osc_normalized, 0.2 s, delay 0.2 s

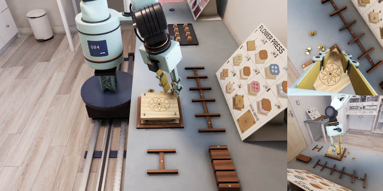R 751 439 81, -19 24 -95, 64 76 6, 42. Base. Camera 1473 363 674, -75 -4 -65, -2 100 -4

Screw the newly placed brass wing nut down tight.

[-0.014, 0.013, -0.014, -0.079, -0.099, 0.184, 0.52, 0.000, 0.000, 0.000]
